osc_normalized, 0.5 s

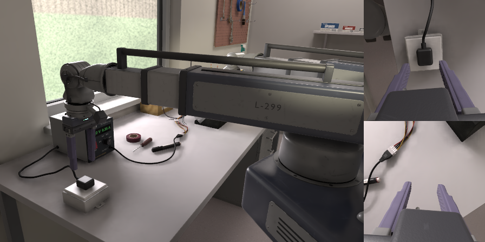R 692 26 143, 33 10 -94, -6 -99 -13, 44. L 439 570 128, 4 3 -100, 63 -78 0, 50. Camera -264 565 494, 87 -35 -35, -36 -93 3

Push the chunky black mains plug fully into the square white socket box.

done
